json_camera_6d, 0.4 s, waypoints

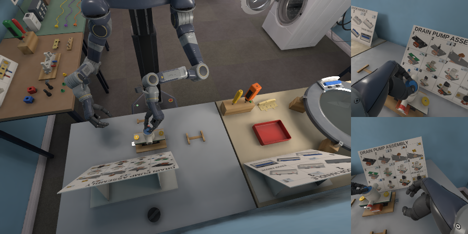R -346 14 805, 70 46 55, -18 85 -49, 35, tips 14 22 124, 24 71 125, 6 72 125, -10 40 66, -21 39 59. L -135 59 786, -46 83 32, -79 -55 28, 4, tips 15 -34 124, 16 -59 125, 7 -45 63, -10 -42 56, -22 -41 51. Base. Camera 863, 3 -50 -86
{"right": {"position": [-0.346, 0.014, 0.805], "rotation": [0.694, -0.248, -0.676, -0.177, 0.851, -0.494], "gripper": 0.035, "thumb": [0.014, 0.022, 0.124], "index": [0.024, 0.071, 0.125], "middle": [0.006, 0.072, 0.125], "ring": [-0.010, 0.040, 0.066], "little": [-0.021, 0.039, 0.059]}, "left": {"position": [-0.135, 0.059, 0.786], "rotation": [-0.411, 0.120, -0.904, -0.785, -0.550, 0.285], "gripper": 0.004, "thumb": [0.015, -0.034, 0.124], "index": [0.016, -0.059, 0.125], "middle": [0.007, -0.045, 0.063], "ring": [-0.010, -0.042, 0.056], "little": [-0.022, -0.041, 0.051]}, "base": [0.000, 0.000, 0.000]}

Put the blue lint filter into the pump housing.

{"right": {"position": [-0.346, 0.014, 0.805], "rotation": [0.695, -0.247, -0.675, -0.178, 0.851, -0.494], "gripper": 0.035, "thumb": [0.014, 0.022, 0.124], "index": [0.024, 0.072, 0.126], "middle": [0.006, 0.073, 0.125], "ring": [-0.010, 0.041, 0.066], "little": [-0.021, 0.039, 0.059]}, "left": {"position": [-0.135, 0.061, 0.789], "rotation": [-0.411, 0.120, -0.904, -0.785, -0.550, 0.284], "gripper": 0.005, "thumb": [0.015, -0.032, 0.124], "index": [0.016, -0.061, 0.125], "middle": [0.007, -0.045, 0.063], "ring": [-0.011, -0.043, 0.055], "little": [-0.021, -0.041, 0.051]}, "base": [0.000, 0.000, 0.000]}
